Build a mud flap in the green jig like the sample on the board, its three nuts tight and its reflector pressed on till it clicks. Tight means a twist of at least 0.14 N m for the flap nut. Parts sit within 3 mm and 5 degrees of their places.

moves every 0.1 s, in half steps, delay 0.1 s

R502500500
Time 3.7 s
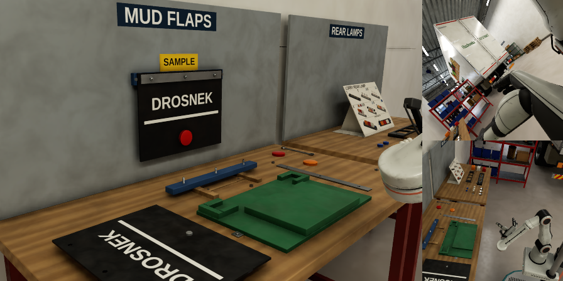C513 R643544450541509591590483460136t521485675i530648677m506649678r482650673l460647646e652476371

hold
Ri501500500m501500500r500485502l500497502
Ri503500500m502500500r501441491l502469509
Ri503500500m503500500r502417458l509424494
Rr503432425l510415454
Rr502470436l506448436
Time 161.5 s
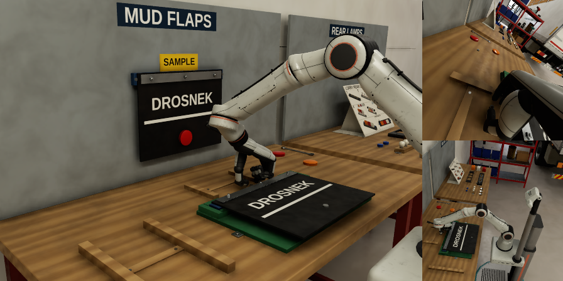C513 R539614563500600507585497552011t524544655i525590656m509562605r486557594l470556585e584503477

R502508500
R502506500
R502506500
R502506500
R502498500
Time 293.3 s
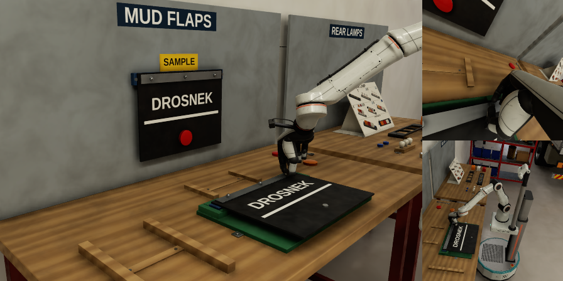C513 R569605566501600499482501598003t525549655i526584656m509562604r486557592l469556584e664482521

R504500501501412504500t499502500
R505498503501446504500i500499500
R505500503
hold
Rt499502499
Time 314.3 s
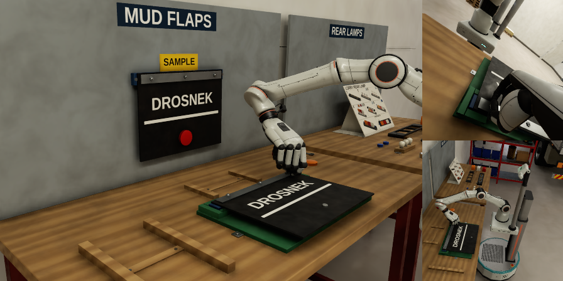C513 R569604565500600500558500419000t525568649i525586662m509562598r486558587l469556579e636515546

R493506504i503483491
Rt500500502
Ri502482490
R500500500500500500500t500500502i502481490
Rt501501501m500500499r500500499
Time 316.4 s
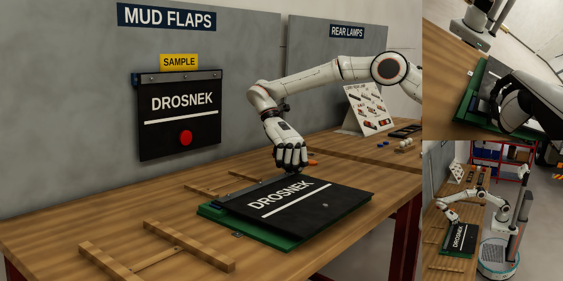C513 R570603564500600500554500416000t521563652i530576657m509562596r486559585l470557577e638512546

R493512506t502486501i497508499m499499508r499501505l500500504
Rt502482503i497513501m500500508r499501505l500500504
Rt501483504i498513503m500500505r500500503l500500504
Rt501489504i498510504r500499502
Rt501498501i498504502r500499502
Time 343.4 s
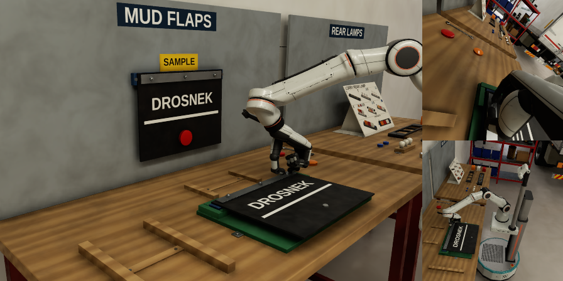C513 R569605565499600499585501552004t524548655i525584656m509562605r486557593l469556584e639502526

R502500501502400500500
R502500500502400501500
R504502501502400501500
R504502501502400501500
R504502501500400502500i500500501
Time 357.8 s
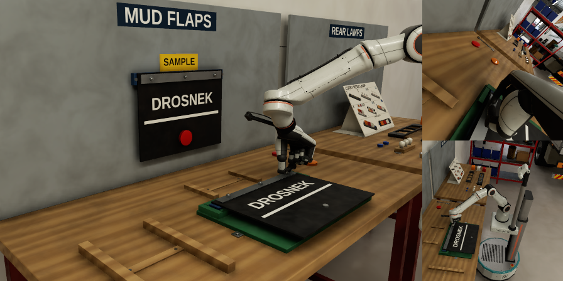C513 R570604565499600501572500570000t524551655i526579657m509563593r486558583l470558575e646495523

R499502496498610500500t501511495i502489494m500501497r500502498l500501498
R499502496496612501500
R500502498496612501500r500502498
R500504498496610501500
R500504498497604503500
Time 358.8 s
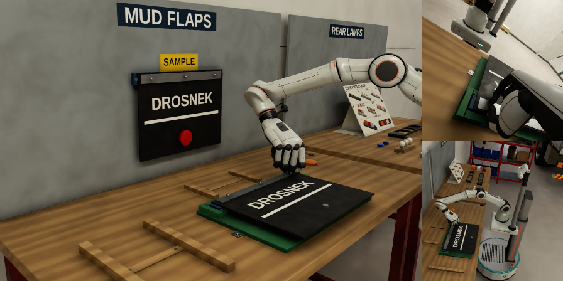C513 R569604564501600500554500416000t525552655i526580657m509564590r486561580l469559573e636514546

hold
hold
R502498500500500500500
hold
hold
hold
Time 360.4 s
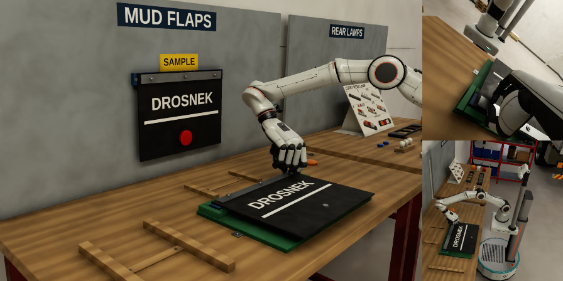C513 R569604564499600499572500430000t525551655i526580657m509564590r486561580l469559573e634516544

R506500501501420498500i500503500
R504498501503432497500
R504498499503448497500i500502500m500500502r499499501l501499501
R504498499501472498500t499501500i499501500m500499507r499499502l502498504
R502498500502490500500m500498510r499497509l501499503
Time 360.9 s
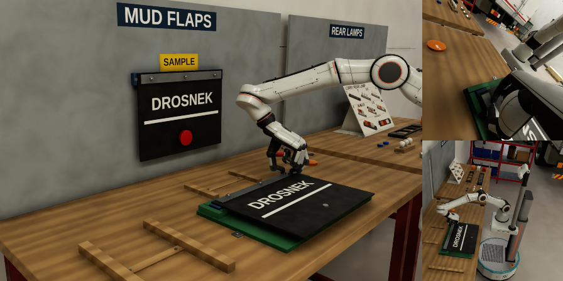C513 R569604564500600500599500487004t525549655i526584657m509564590r487560580l468559573e632514535

Ri499499499m500498510l501498508
Rm499500508r500499504
Rm500500503r500500503l500500504
Rm500501503r500500503l501500503
Rm500500502
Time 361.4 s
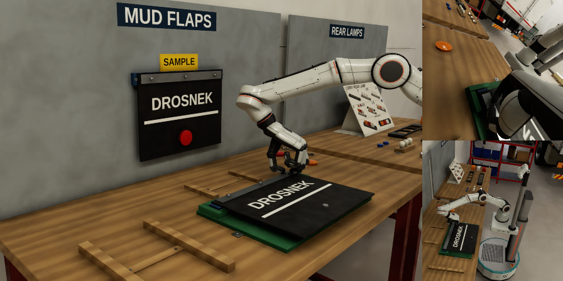C513 R569604564500600500600500491002t524550655i525584657m509562603r486558589l469556582e632514534

Rr500500503
Rl500500501
hold
hold
R504498499
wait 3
R504498501500474500500
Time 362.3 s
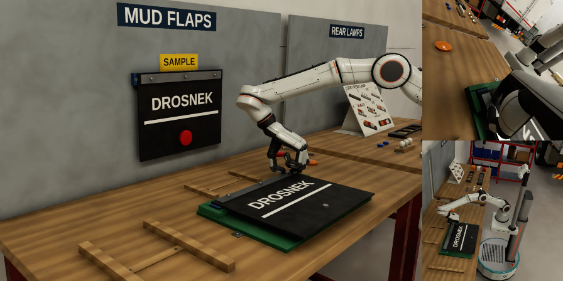C513 R569604564500600500600500491002t524550655i525584657m509561605r486557593l469556584e632513534

R504498501500446500500
R504496499500434500500
R504496501502440500500
R502496501502462500500
hold
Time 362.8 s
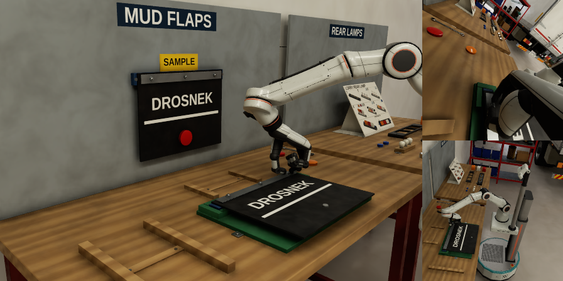C513 R570604564500600500593500536002t524550655i525584657m509561605r486557593l469556584e636506528

R502498500500498500500
hold
R502498501500496500500
R502498501500470500500
R504498501500438500500
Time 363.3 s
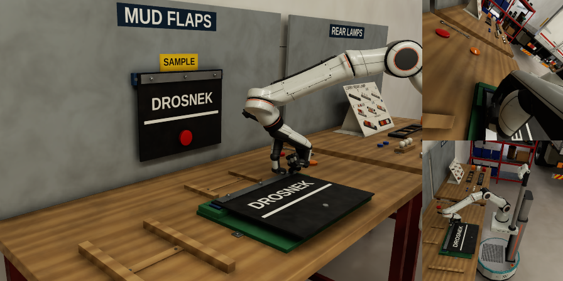C513 R569604565500600500591500542002t524550655i525584657m509561605r486557593l469556584e637505527

R504496501502414501500
R503494503502400501500
R502494501502396501500
R502496501502396501500
R502496501500400502500
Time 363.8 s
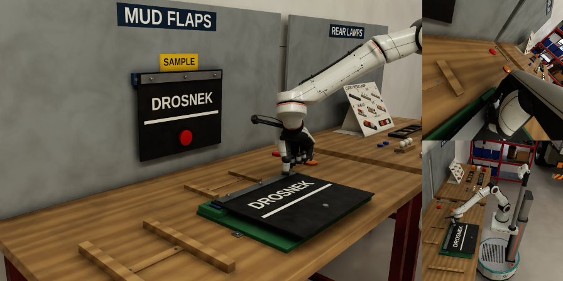C513 R570604565500600500528500596002t524550655i525584657m509561605r486557593l469556584e652489521

R502496500500402502500
R502496500500406502500
R504498499500410502500
R504498501500416502500
R502496501501442504500
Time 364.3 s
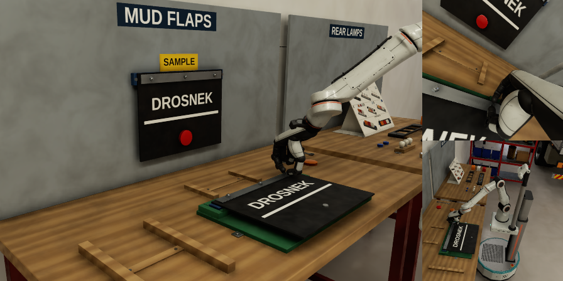C513 R569605566502600500437501578002t524550655i525584657m509561605r486557593l469556584e674478522

hold
R502496500499496502500
hold
hold
R505500503
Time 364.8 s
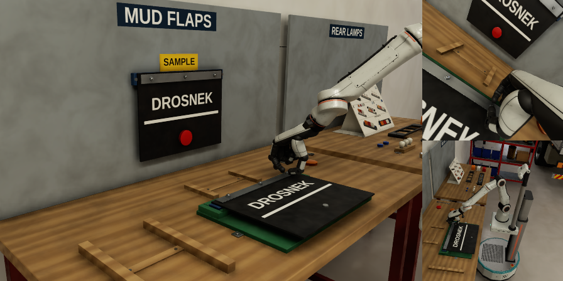C513 R569604566500600500429500571002t524550655i525584657m509561605r486557593l469556584e676477523

hold
hold
hold
Rt500505499i500495500
R502498501500502500500
R502498501500504500500t500500499i500495500
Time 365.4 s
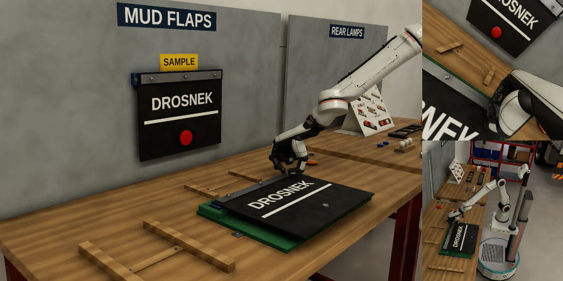C513 R570604566500600500430500571000t524551655i526581657m509561605r486557593l469556584e676477523

R502498501500506500500t500499500i501495500
R502498500500508500500t501506497i501494497
R502498500500508500500t502512495i502490494m500500497r500500497l501500497
R502498500500508500500m500500496r500500496
R502498500500510500500t502513495i502489494m500500495r500500496l501501496
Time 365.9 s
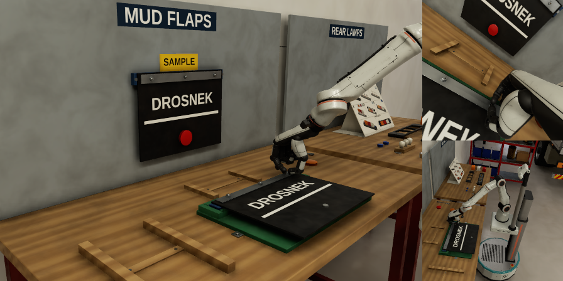C513 R570604566500600500434500576000t524551655i526579657m509562603r486557592l470556583e675477522

R502498500500512502500t502513494i502488493m500500496r500501496l500501497
R502498500500514502500t502514494m500501497l500501497
R502500500500514500500t503514493i503487492m500501498r500501498
R502500500500516500500
R504500499500516500500t503516493i503486492m500500498r500501499
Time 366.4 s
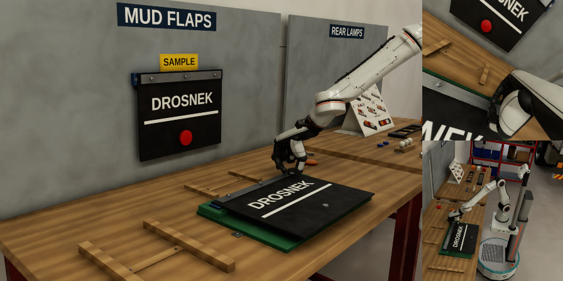C513 R570604566499600500444500583000t523551655i526579657m509563598r486558587l470557578e674478522

R502500500500516500500
R502500500500516498500t503516492i502484491r500500499l500500499
R502500500500516498500
R502500500500516500500t504518491i504483490m500500499r499500499
R504500499500516500500
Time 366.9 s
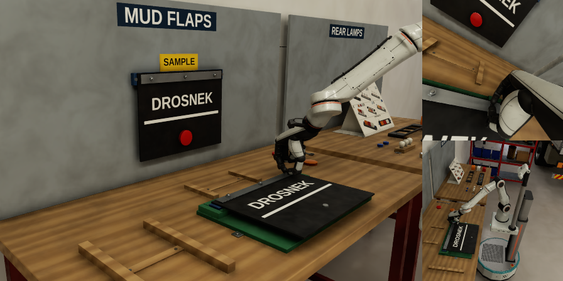C513 R570604566500600500458500591000t523552655i526579658m509562596r486558586l469557578e671479521

R502500500500516500500i501482489r500501499l501500499
R500500500500516500500t505519490i493486490m500500499
R502500501500516500500t506520489i495484488r500501499
R506500501500516500500
R504502501500516498500
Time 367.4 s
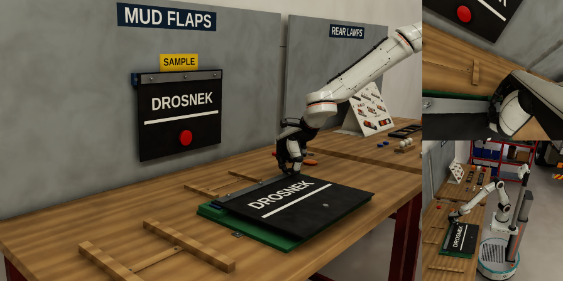C513 R570604566499600500472500596000t523552655i527579658m509562595r486559585l470557577e668480521

R502502500500516498500t505522488i502480487m500500499r500500499l500501499
R502500500500516500500
R504500499500516500500t506523487i502479487r500500499
R504502501500516500500
R504502501500516500500t506524486i504478486m500501499r499501499l501500499
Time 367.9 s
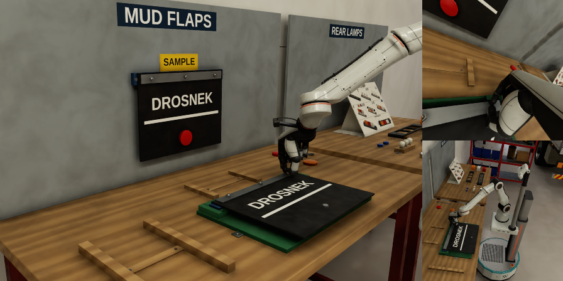C513 R570604566500600500487500599000t524552655i526579658m509562594r486559584l469558576e665481520

R504502499500516500500
R504502499500518500500t506526485i504478485r500501499
R504502499500516500500
R504502499500516498500t506526484i504476484m500500499r500500499
R504502501500516498500
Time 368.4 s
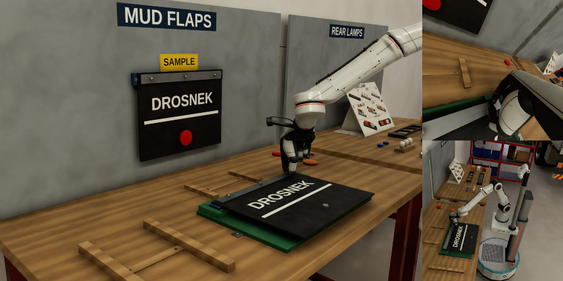C513 R570604566499600500502500600000t524552655i526579658m509563593r486560583l470558575e662483520

R504502501500516500500t506527483l500500499
R504502499500516500500t506528483i505475483m500500499r500501499
R504502499500516500500
R504502499500516500500t506529482i505474482
R504502499500516500500
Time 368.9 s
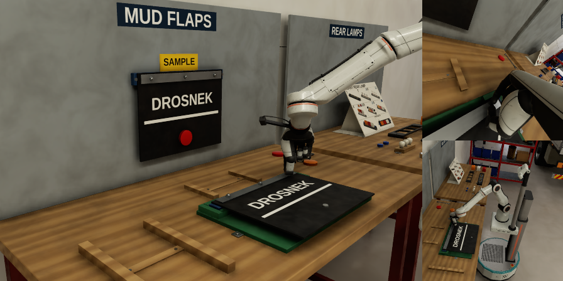C513 R570604566500600500518500598000t524552655i526579658m509563591r486561582l469558574e658485520

R504502499500516500500t506530481m500500499r499500499l500501499
R504502499498516500500t507531481i506473481
hold
R504502499500504498500t507532480i506472480r500501499
hold
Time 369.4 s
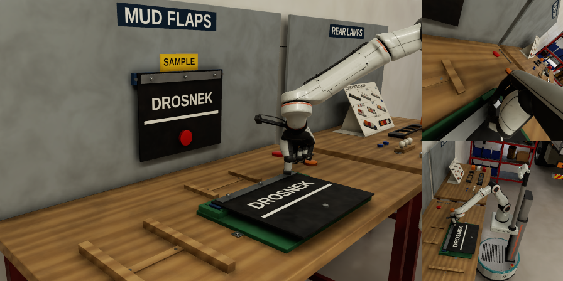C513 R570604565499600500529500596000t524552656i526579658m509563590r485561581l469559573e655487520

R504502499500500500500t507533479m500501499
hold
hold
R504502501500516500500
R504502499500532500500
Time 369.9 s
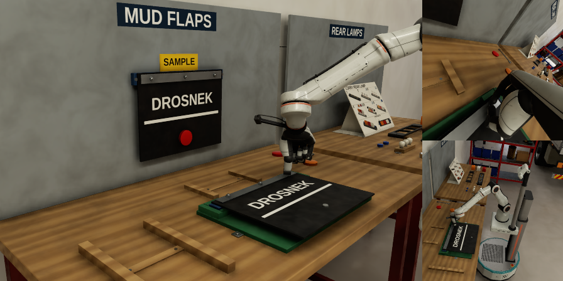C513 R570604565500600500531500595000t524552656i526579658m509564589r486561580l469559573e654488520

R504502499500540500500
R504502499500540500500
R504502499500540500500
R504502499498538500500
R504502499498524500500
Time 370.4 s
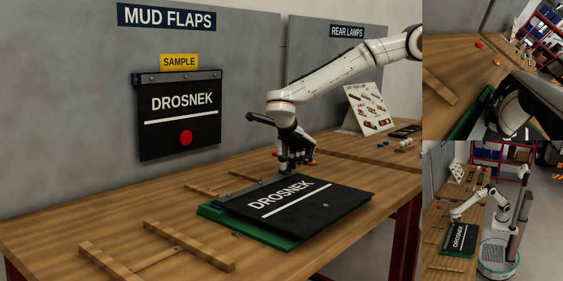C513 R570604565499600501563500577000t524552656i526579658m509564589r486561580l469559573e647494522

hold
hold
R502502500500516498500
R504502499500534498500
R502502500500540500500
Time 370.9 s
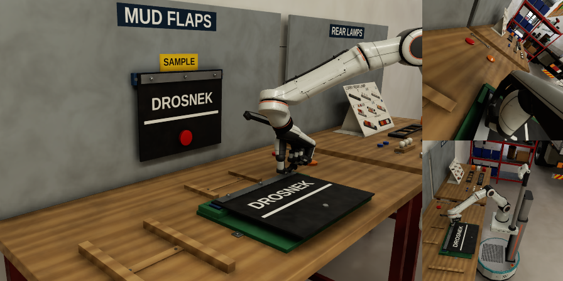C513 R570604565500600500574500567000t524552656i526579658m509564589r486561580l469559573e644497523

R504502499498540500500
R504502501498540500500
R502502500500538500500
R502502501500524500500
hold
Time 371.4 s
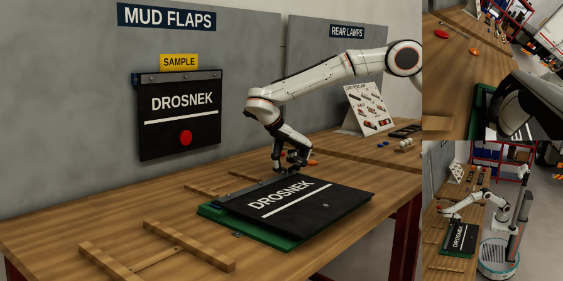C513 R570604565500600501593500537000t524552656i526579658m509564589r486561580l469559573e637505527

R504502501
hold
R504502501500502500500
R502502501500516500500
R502502501500532500500
R502502501498540500500
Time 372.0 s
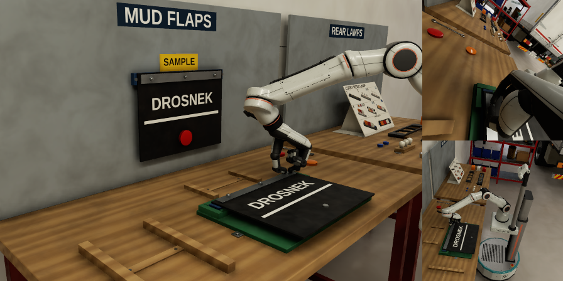C513 R570604565500600500595500531000t524552656i526579658m509564589r486561580l469559573e636506529

R502502501498540500500
R504502501500540500500
R504502501500538500500
R504502501498524500500
hold
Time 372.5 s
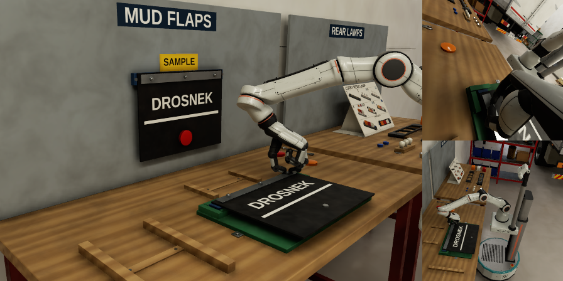C513 R570604564500600501600500494000t524552656i526579658m509564589r486561580l469559573e633513534

R504502501
hold
R504502501500502500500t506533478r500500499l501500499
R504502501500516500500
R504502501500532500500
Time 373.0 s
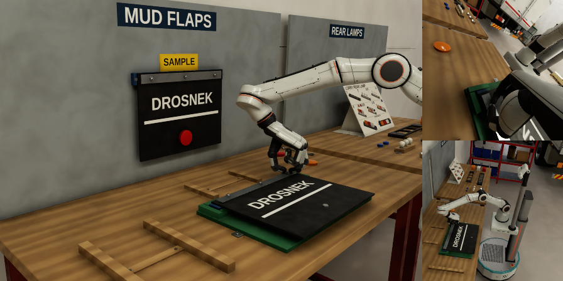C513 R570604564500600500599500489000t524552656i526579657m509564589r486561580l469559572e633513535

R502502501498538500500
R502502501499540502500
R502502501500540502500
R502502501500538500500
R504502501498524500500
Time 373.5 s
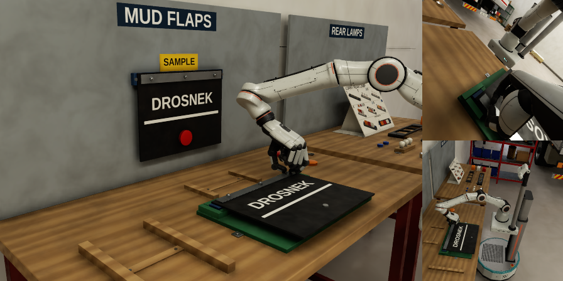C513 R569604564500600501589500454000t524552656i526579657m509564589r486561579l469559572e632516540

R504502501
hold
hold
hold
hold
R504502501500516500500
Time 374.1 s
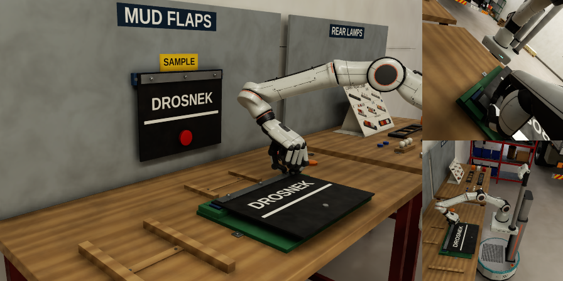C513 R569604564500600500585500448000t524552656i526579657m509564589r486561579l469559572e633516541

R502502501500534500500
R502502501498540500500
R502502501499540502500
R502502501500540502500
R502502501500538502500
